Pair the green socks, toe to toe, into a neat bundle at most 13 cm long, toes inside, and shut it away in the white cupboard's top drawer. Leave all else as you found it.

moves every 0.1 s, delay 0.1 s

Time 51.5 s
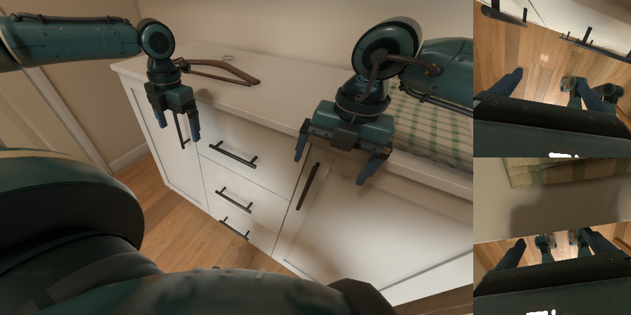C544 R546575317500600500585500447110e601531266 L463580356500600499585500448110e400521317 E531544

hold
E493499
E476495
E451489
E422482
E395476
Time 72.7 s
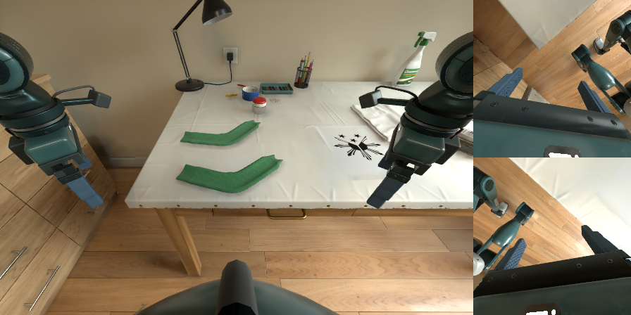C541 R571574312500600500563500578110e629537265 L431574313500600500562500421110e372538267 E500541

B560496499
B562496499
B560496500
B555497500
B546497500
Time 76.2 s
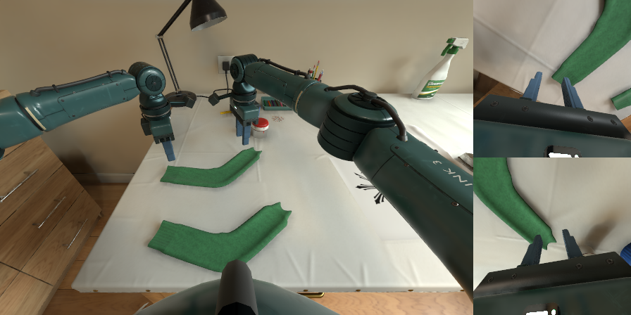C541 R506595377500600500464500593040e546542314 L453595359500600500536500407040e402543304 E500541

R500500500
hold
hold
R500501500 L500501499
R499509498 L500508496
R498517495 L500516493
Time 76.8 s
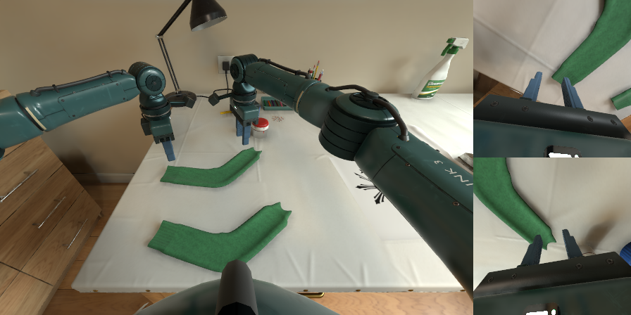C541 R506595377500600500464500593040e547543314 L453595359500600500536500407040e401544304 E500541

R498520495 L500520492
R499519496 L500518494500500499500
R499516497 L500515496
R500512498 L500511498
R500507500 L500507499
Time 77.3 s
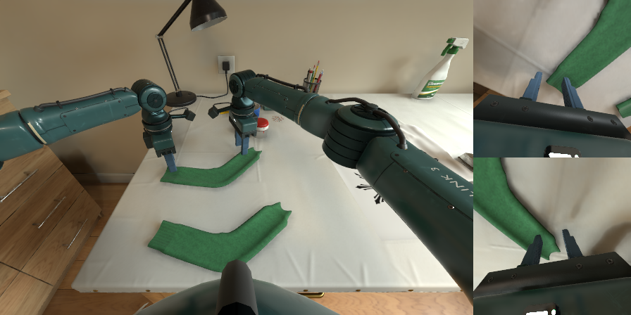C541 R505605375500600500464500593040e550548314 L453604355501600500536500407040e399548302 E500541

R500504500 L500505500
R500504500 L500504500
R500504500 L500503500
L500502500
hold
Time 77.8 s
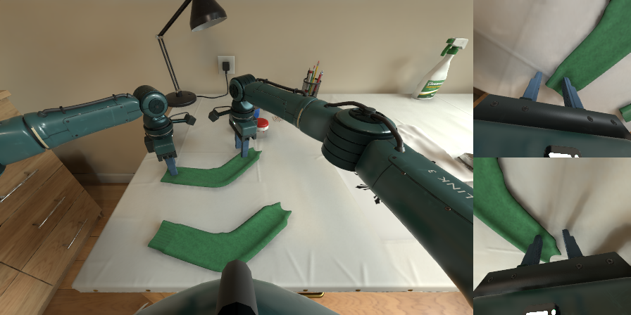C541 R505606375500600500464500593040e549548314 L453606355501600500536500407040e399549302 E500541

hold
R501504498500500501460 L501502498500500500460
R502503494 L502502494
R504503491 L503502491
R503502491 L503502492
R502502494 L502502494
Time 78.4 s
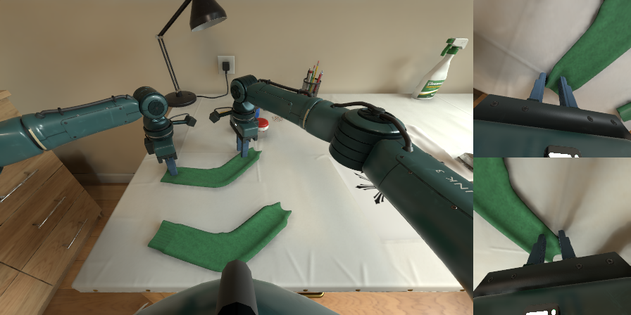C541 R506606373500600500464500593022e554549315 L454606353501600500536500407021e399549302 E500541

R502503497 L501502497
R501502498 L501502498
hold
hold
hold
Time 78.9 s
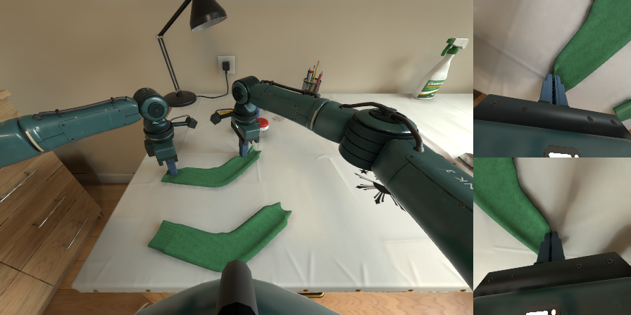C541 R507606371499600500464499593002e557549315 L455606351501600501536500407003e398549301 E500541

R502490495 L502489495499500501500
R504476490499500499500 L504475490
R505463487 L505463487
R506458485 L505459485
R507456483 L507457484
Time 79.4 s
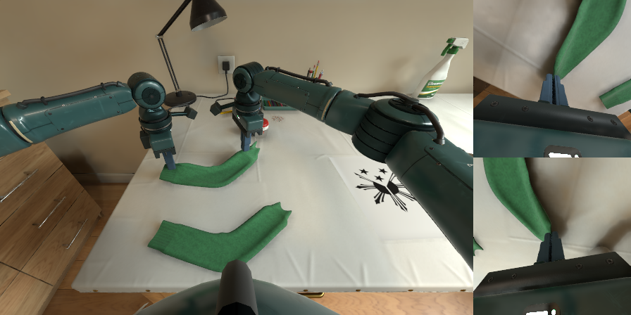C541 R509592366500600500464500593002e564543314 L457593346500600500536500407003e397543300 E500541

R507457482 L508456483
R506463484e511480497 L507463484e501481500
R504472488e508483497 L505472487
R502485493 L502485493
R501495498
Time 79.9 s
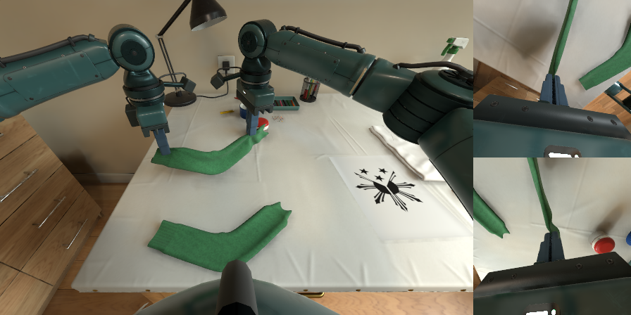C541 R511575359500600500465500594002e570534313 L459575339499600500536500407003e397535300 E500541

hold
hold
L500500500
hold
hold
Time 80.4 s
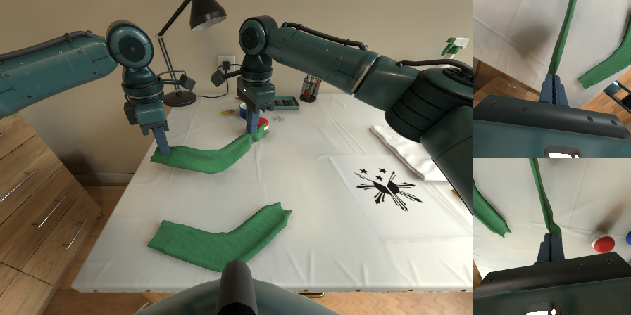C541 R512575359500600500465500594002e570534313 L459575339500600500536500407003e397535300 E500541

hold
hold
hold
hold
hold
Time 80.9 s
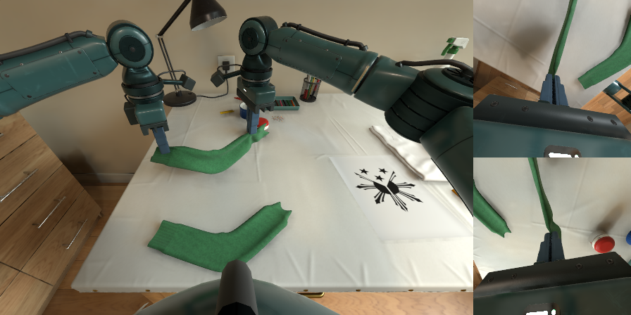C541 R512575359500600500465500593002e570534313 L459575339500600500536500407003e397535300 E500541

hold
hold
hold
hold
hold
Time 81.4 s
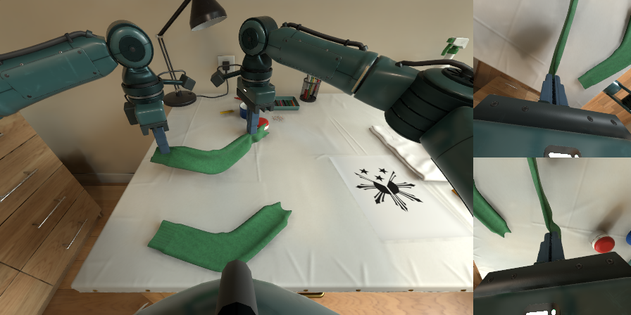C541 R512575359500600500465500593002e570534313 L459575339500600500536500407003e397535300 E500541

R502499487498501499500 L503499488498501500500
R505499473497502499500 L505499474496502499500
R508498462496502499500 L507498463495503498500
R509498455494502499500e525493493 L508498458494503498500
R509498452493503498500e523489492 L509498455494503498500
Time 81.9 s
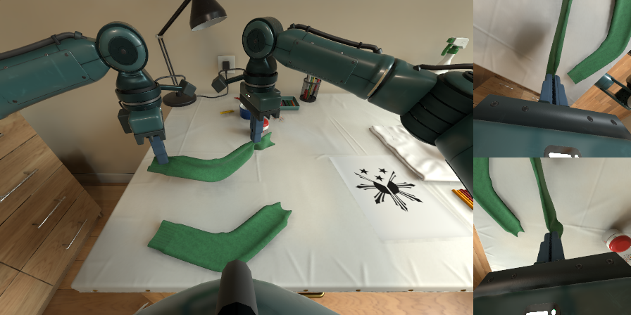C541 R514574346502600495467505594002e576535312 L462574327501600495533494406003e395536298 E500541

R510497451493504498500e522493492 L509498454494503498500
R510497451493503498500e519497493 L509498454493504498500
R510497451494503499500e518499493 L510498454493504498500
R509497451494503499500e517500493 L510498454493503498500
R509498451493503498500e516499493 L509497454493503498500
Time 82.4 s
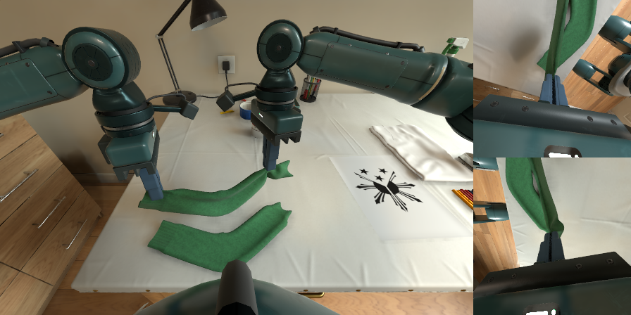C541 R519573318504599484473516595002e590532307 L466573300504598483526482405003e392536296 E500541

R509498452493503498500 L509497454493504498500
R509497452493503498500 L509498454494504498500
R509497452494503498500 L509502457494503498500e503496502
R509500455494503498500 L508507463494503498500
R507510466495503499500 L505517476
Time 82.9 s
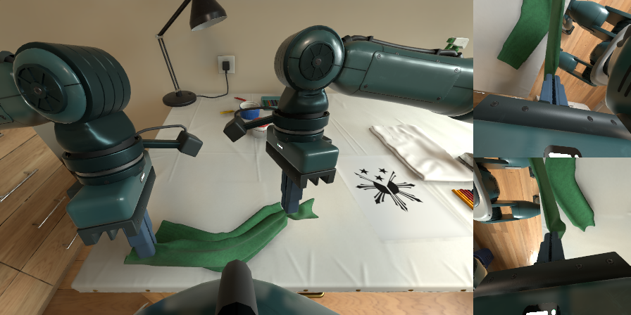C541 R524572293506596474479527594002e596531303 L470574277505596472520472406003e393534297 E500541

R504521480496502500500 L502524491498501499500
R500526495 L499524506498500499500
R498524508498500499500 L497519517
R496519518498500499500e495509504 L495515522498500500500
R495515524498500500500e493506504 L494513524497500500500
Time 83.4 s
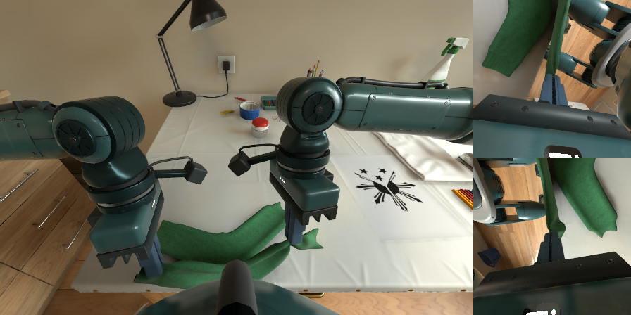C541 R525583290507595469481531593002e597537304 L470584279506595469519468407003e392541296 E500541

R494513526496500500500 L494513524495500499500
R495514525494500499500 L495513523493500498500
R495515524492500498500 L495514522492500498500
R495514523492500498500 L495514522493500498500
R496515521493500498500 L495514520494500499500
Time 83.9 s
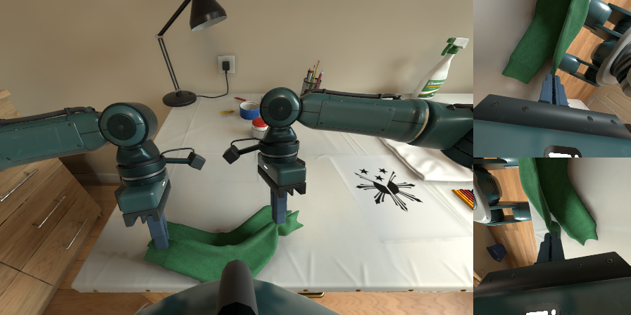C541 R522591303508591459482542589002e592542307 L467591292509590458518457412003e390548295 E500541

R497515519494500498500 L496515518494500499500
R496516518494500499500 L497515517495500499500
R496516518495500499500 L496515516496500499500
R497516515 L497515514
R498514511 L498514510499500500500
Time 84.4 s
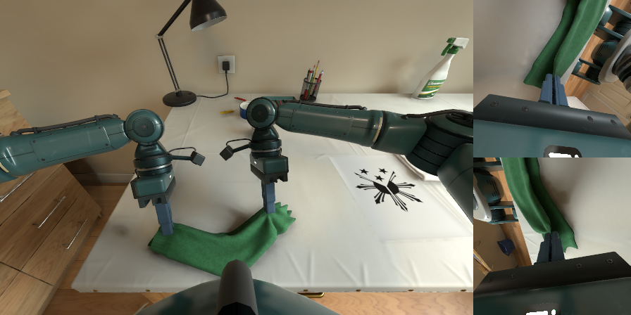C541 R520600314511585449483552583002e583549310 L465600302510585449517448416003e392554296 E500541

R499509506500500500500 L499508505
L499503502
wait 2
R500500500
R500500500500500500528 L500500500500500500527
hold
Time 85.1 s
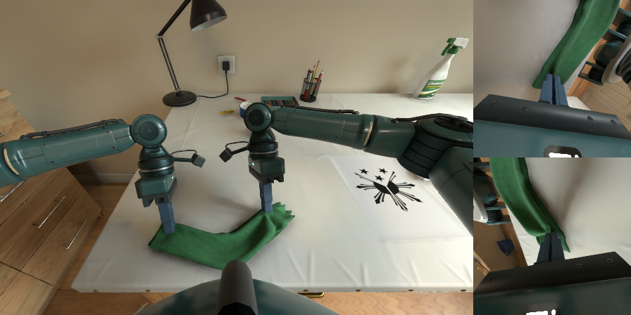C541 R520602315511585449483552583002e582550311 L465602303510585449517448416003e393555296 E500541

hold
hold
hold
hold
hold
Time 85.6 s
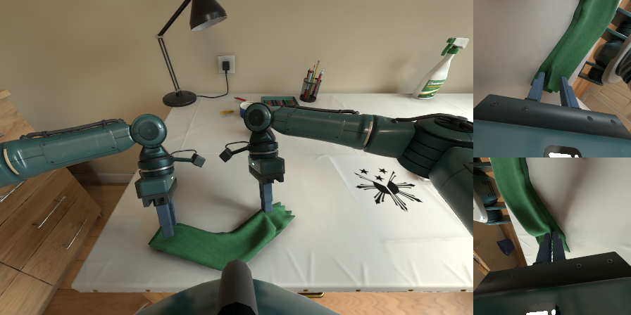C541 R520602315511585449483552583013e582550311 L465602303510585449517448416030e393555296 E500541

hold
hold
hold
R500498500501500500500 L500498500501500500500
R499488503507500502500 L500487503507499501500e497487499
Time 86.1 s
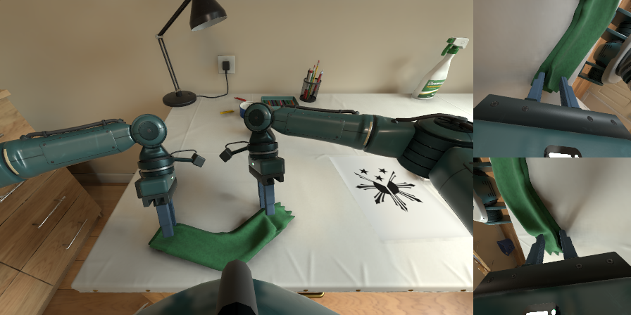C541 R520602315511585449483552583030e582550311 L465602303510585449517448416030e393555296 E500541

R501477505513502503500 L502476505513497504500
R512471506516508502500 L513473505513486507500
R526472506516515500500e536475484 L525477504509474508500
R538476505513521498500 L532484502504467507500
R545482502510526497500 L534491500500464506500
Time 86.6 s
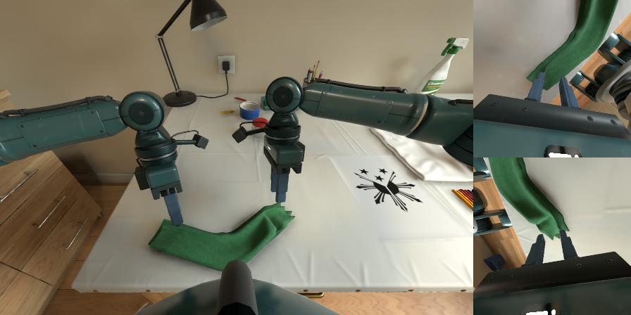C541 R527590318503596471496529595030e593541306 L472591305511594468544466417030e394546298 E500541

R548486502508528497500 L535495499499463506500e520489514
R549486502508528497500 L536496500499463507500e522487515
R549486502508527497500 L536497500499463507500e524488515
R549486503508527497500 L536499502500463506500e529488515
R549486503508527496500 L537500503501463507500e532486515
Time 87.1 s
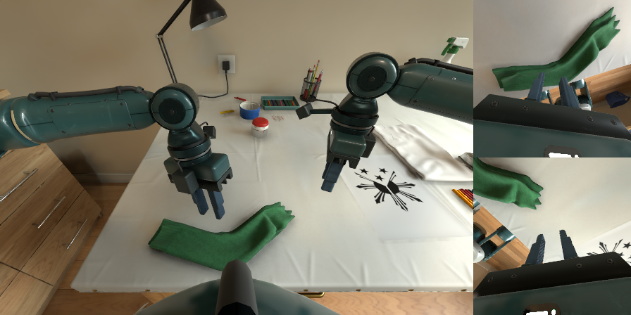C541 R556581319497599489550511586030e619536283 L493589305518596479593477470030e408539307 E500541

R547487502508526496500 L537501504501463508500e538485515
R539489502506522497500 L537503505502463509500e541482513
R529491501505516498500 L537504505503463509500e547482511
R516496501503508499500 L537505505503464510500
R505498500 L536505506504465510500
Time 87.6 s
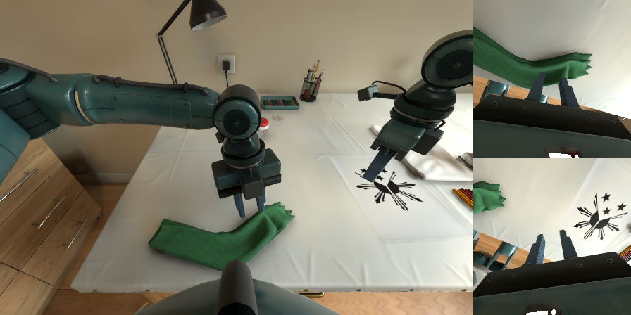C541 R573576320500600500577500564030e628536270 L511590307511599493595492529030e427531313 E500541

L529505505503471508500
R500500500 L521503503502479506500
L511502502501489503500
L504501501501496501500
hold
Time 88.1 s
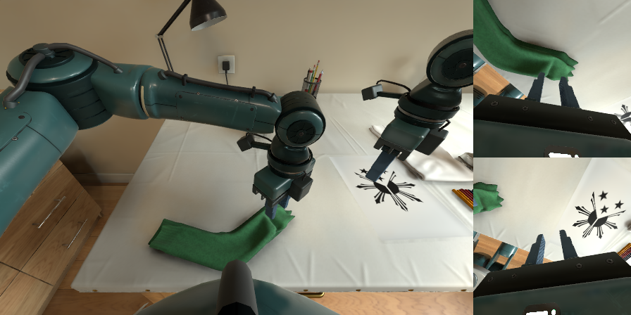C541 R574576320500600501577500564030e628536269 L523592309500600499577500563030e448527314 E500541

hold
R500500500500501500500 L500501500500501500515
L502509501
L503518502
L503522502500500499500
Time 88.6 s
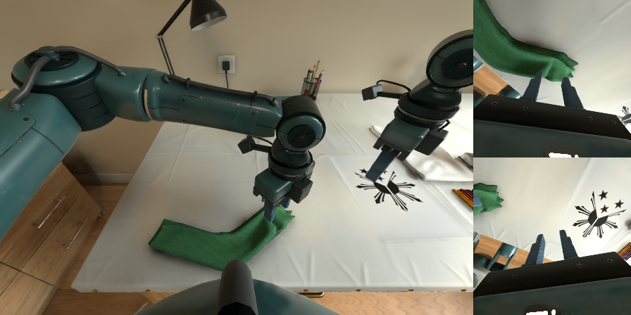C541 R574576320500600501577500563030e628536269 L523596309500600500578500563045e449529314 E500541

L503520501
L502516500
L501512500
L500508500
L500505500
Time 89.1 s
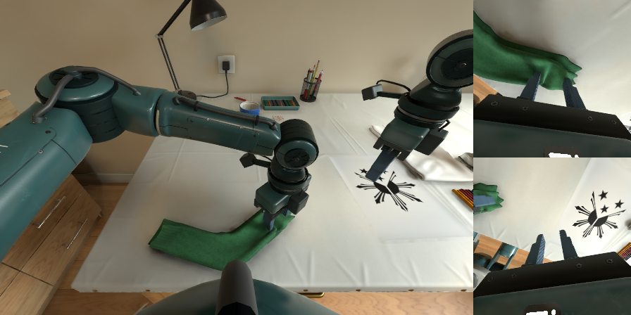C541 R574576320500600501577500563030e628536269 L524604309501600500578500563045e450534315 E500541

L500503501
L500502501
L500502500
hold
hold
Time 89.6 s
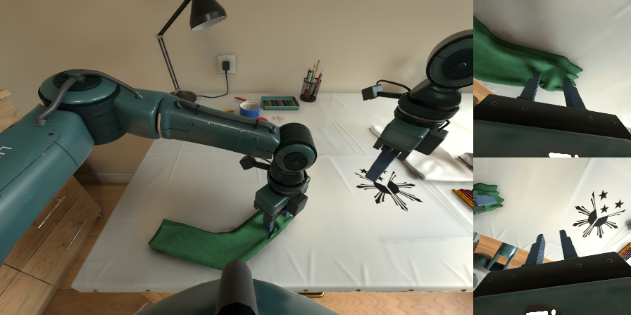C541 R574576320500600501577500563030e628536269 L524605310501600500578500563045e450535315 E500541

hold
hold
L500502500
hold
L500502500
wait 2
L498502498500500500490
L494502496500500500490
L492502494500500500490
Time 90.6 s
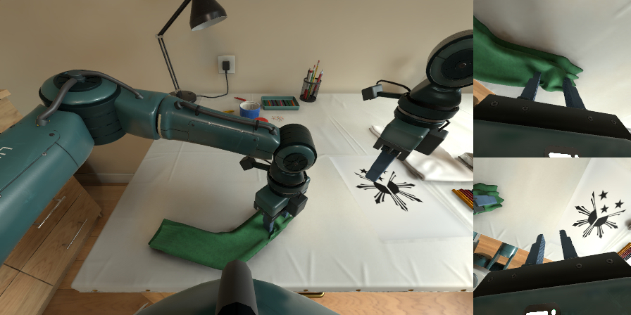C541 R574576320500600501577500563030e628536269 L523605309500600500578500563036e449535315 E500541

L493502494500500500490
L494501495500500500490
L496502497500500500490
L498502499500500500490
L499502500500500501492
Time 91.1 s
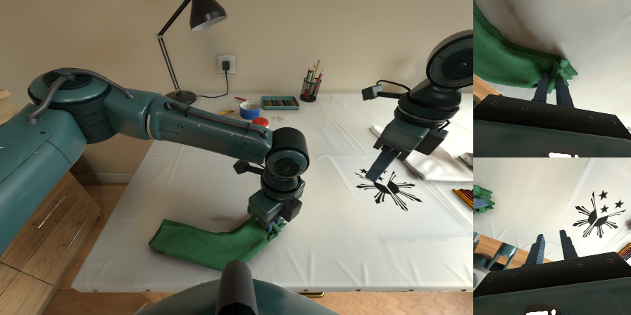C541 R574576320500600501577500563030e628536269 L521605307501600500578499563015e447534315 E500541

L499502500500500501494
hold
hold
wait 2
L495490498500503500490
L488480497499507500500
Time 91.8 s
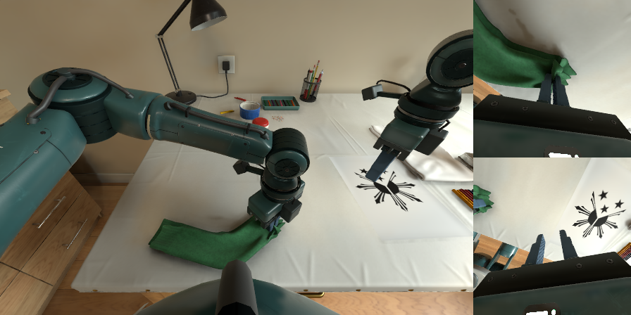C541 R574576320500600500577500563030e628536269 L520604307500600500579500562005e446533315 E500541

L482474496500511498500
L477473495501514496500
L473474494501516493500
L469477493501518491500
L467483493502520490500
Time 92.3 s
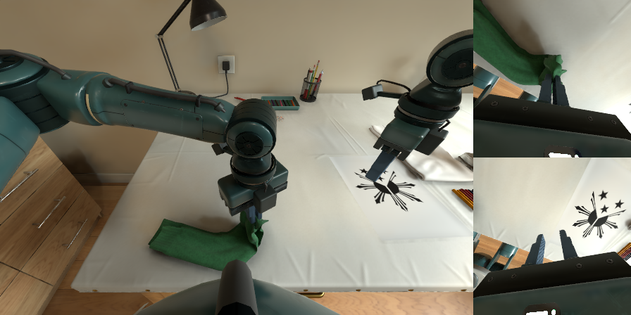C541 R574576320500600501577500563030e628536269 L509591304509600500590492542005e432529313 E500541

L466490493502521489500
L466498493502521488500e441516477
L466503493502520487500e440519470
L468508493501519486500
L470511494501518486500
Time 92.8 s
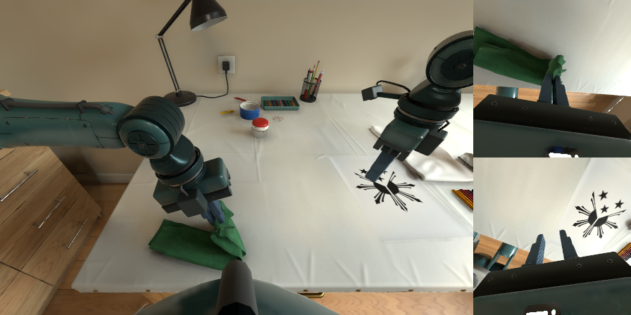C541 R574576320500600500577500563030e628536269 L490589301531595497595469506005e401535303 E500541

L473513495501516486500
L475515495501514487500
L479516496501512489500
L483516496501510492500
L487516497501508495500
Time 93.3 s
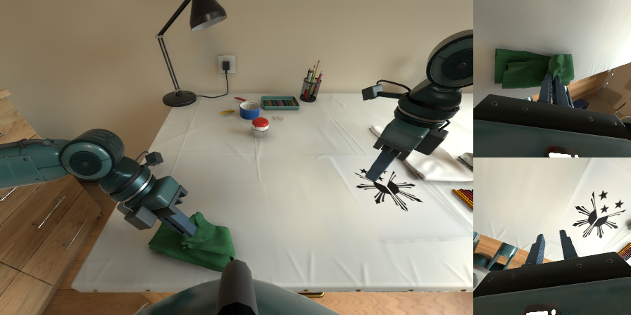C541 R574576320500600501577500563030e628536269 L477596298551585487583447482005e379547282 E500541

L490515498501506496500
L495509499
L498503499500501499500
hold
hold
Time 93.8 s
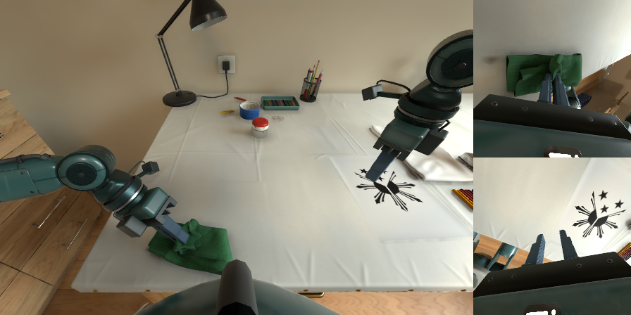C541 R574576320500600501577500563030e628536269 L474601297554582483579443476005e375550275 E500541

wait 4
L500500500500500500540
L500500500500500500540
L500500500500500500540
L500500500500500500540
L500500500500500500532
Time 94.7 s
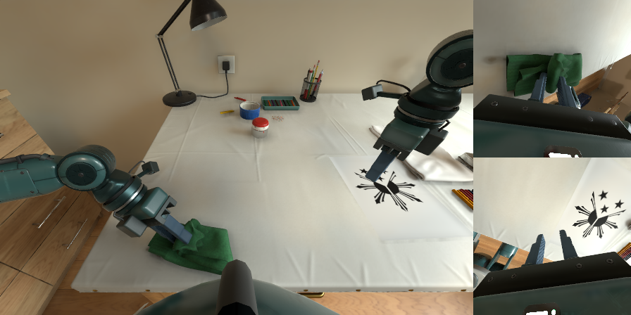C541 R574576320500600501577500563030e628536269 L474601297554582483579443476028e375550275 E500541

hold
hold
hold
hold
hold
L496500501
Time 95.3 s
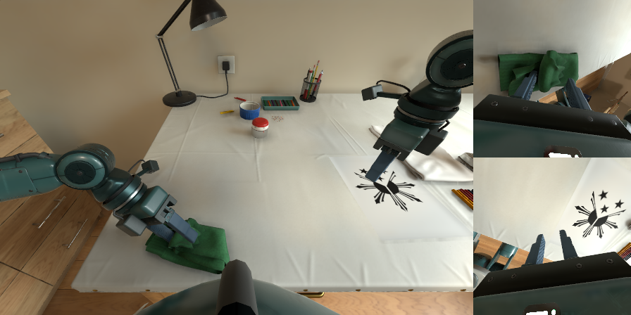C541 R574576320500600501577500563030e628536269 L474600297555582484579443476058e375550275 E500541

L491492503
L490482503501500503500
L494473502503500510500
Re500500500 L502471499504500517500e516477528
L515479496505500522500e531473548
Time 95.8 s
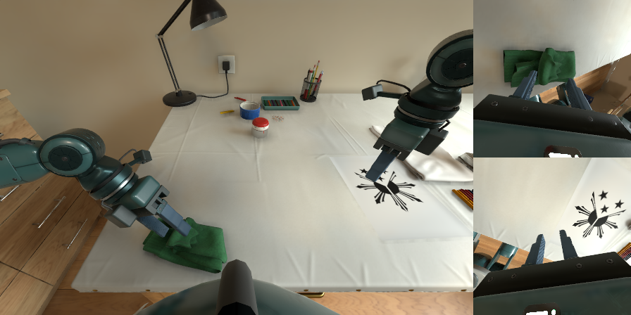C541 R574575320500600501577500563030e628536269 L471591298546588486584452475060e377544279 E500541

L526489494506500523500e548471559
L535499492506500519500e560475558
L539505490505500515500e566480550
L540507490504500513500e569483541
L537507491503500512500e567483530
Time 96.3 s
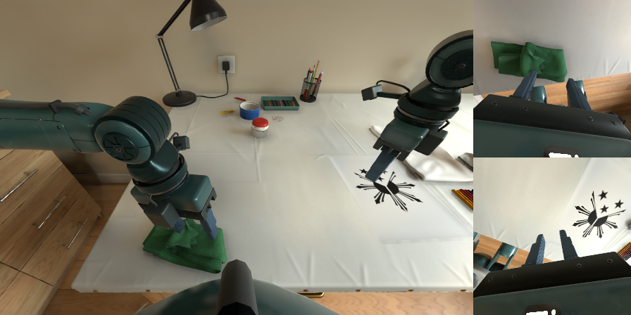C541 R574576320500600500577500563030e628536269 L485588294515599496595485471060e402533303 E500541

L530505492502500509500e553488519
L520503495502500505500
L509502498501500502500
hold
hold
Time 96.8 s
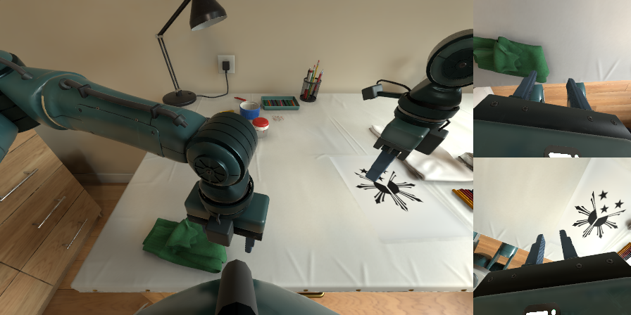C541 R574575320500600501577500563030e628536269 L498590291500600500596500471060e426528312 E500541

hold
L497508499
L494518499
L493523500500499500500
L494522500
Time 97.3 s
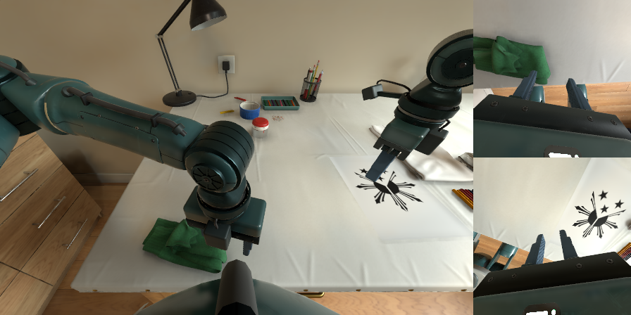C541 R574575320500600501577500563030e628536269 L497594291500600500596500471060e425530312 E500541

L496518500500499499500
L498513500
L499508500500500500500
L500505500
L500503500
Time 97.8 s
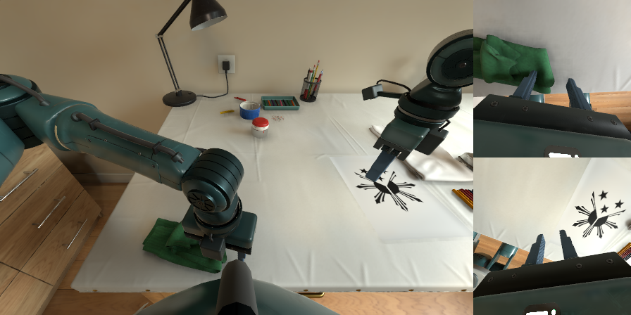C541 R574575320500600501577500563030e628536269 L495603291501600500596499472060e423535313 E500541

L500503500
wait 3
L500501500
hold
L500502500
L500502500
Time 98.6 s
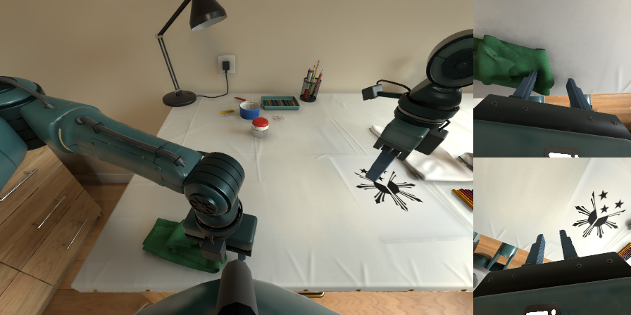C541 R574575320500600501577500563030e628536269 L495604291500600500596500472060e424536313 E500541

L500502500
hold
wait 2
L499501500500500500460
L495501501500500500460
L490501503500500499460
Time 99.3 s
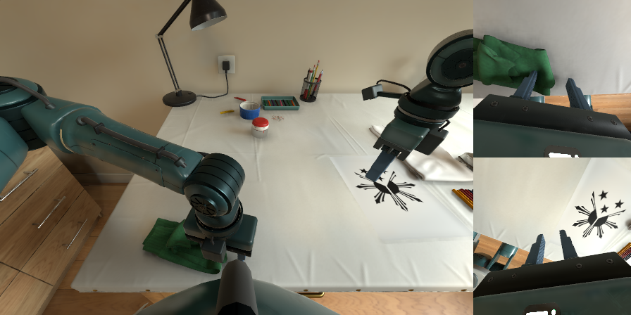C541 R574576320500600501577500563030e628536269 L495604291500600500596500472054e424536313 E500541

L488501503499500499460
L489501503499500500490
L492502502500500500490
L495502501500500500490
L497501501500500500491
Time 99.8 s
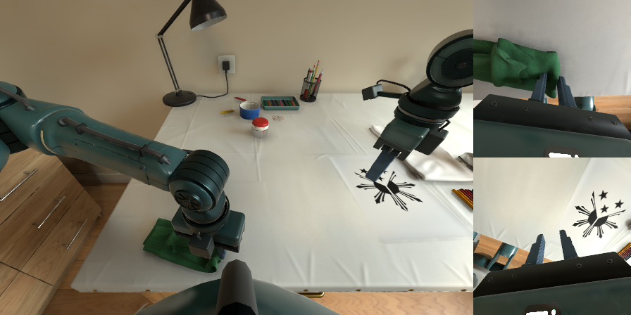C541 R574576320500600501577500563030e628536269 L490604292500600500596500472018e417536311 E500541

L499501500500500500495
L499501500500500500495
hold
hold
hold
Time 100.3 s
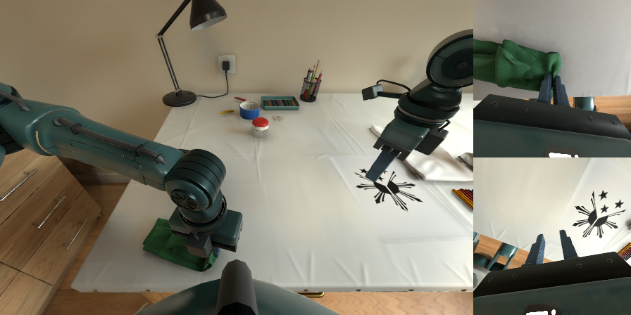C541 R574575320500600501577500563030e628536269 L489604293501600500596499472007e417536311 E500541

hold
L495490501
L489479503
L482474505499500497500
L478475506498500493500
L472479507497500489500
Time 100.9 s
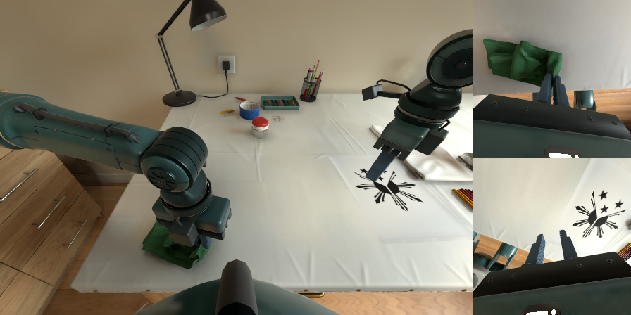C541 R574576320500600501577500563030e628536269 L483595294504600499596496473006e410533307 E500541

L469484508497500487500
L467492509496500484500
L468500509495500483500
L470507509495500483500
L473510508496500483500
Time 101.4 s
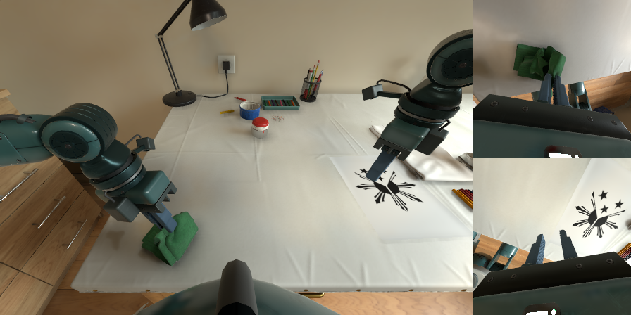C541 R574575320500600501577500563030e628536269 L466591299534593490590464475006e377542278 E500541

L477513506496500485500
L481514505497500488500
L486515504498500491500
L489515503499500493500
L493510502
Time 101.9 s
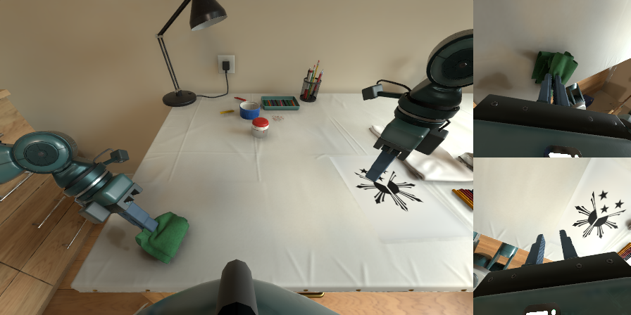C541 R574575320500600501577500563030e628536269 L457598302553584485581445477006e370546263 E500541

hold
hold
hold
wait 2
L500500500499500500540
L500500500499500500540
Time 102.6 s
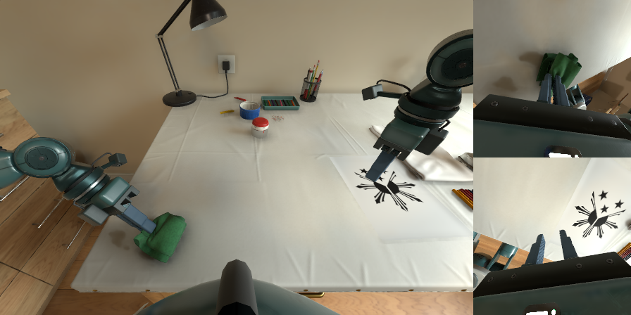C541 R574575320500600501577500563030e628536269 L456599302554583485580444477007e369547261 E500541

L500500500500500500540
L501500500500500500540
L500500500500500500537
L500500500
hold
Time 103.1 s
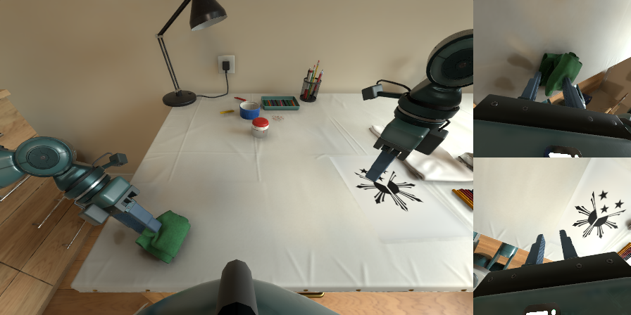C541 R574575320500600501577500563030e628536269 L456599302554583484580444478048e369547262 E500541

hold
hold
hold
L497494501
L491484502
